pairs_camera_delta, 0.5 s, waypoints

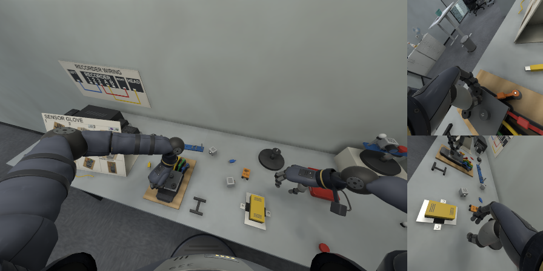R 329 209 547, 0 67 74, -77 -47 44, 30, tips 15 24 125, 24 70 125, 7 70 125, -10 40 66, -21 39 60. L -199 218 639, 0 67 74, 73 -50 46, 18, tips 14 -29 124, 24 -63 125, 6 -62 125, -10 -43 56, -22 -42 51. Base. Head 0 48. Camera 690, 0 -67 -74

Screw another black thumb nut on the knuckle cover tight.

R: position x=+0 y=+0 z=+0 grip=+1 thumb thumb_x=+0 thumb_y=+0 thumb_z=+0 index index_x=+0 index_y=-1 index_z=+0 middle middle_x=+0 middle_y=+0 middle_z=+0 ring ring_x=+0 ring_y=+0 ring_z=+0 little little_x=+0 little_y=+1 little_z=-1 | L: position x=-1 y=+0 z=+1 rotation rx=+0.1 ry=-1.8 rz=-2.0 grip=+13 thumb thumb_x=+0 thumb_y=+6 thumb_z=+0 index index_x=+0 index_y=-6 index_z=+0 middle middle_x=+0 middle_y=-9 middle_z=+0 ring ring_x=+0 ring_y=+0 ring_z=+3 little little_x=+0 little_y=+1 little_z=+1 | base forward=+0 left=+0 turn_left=+0.0
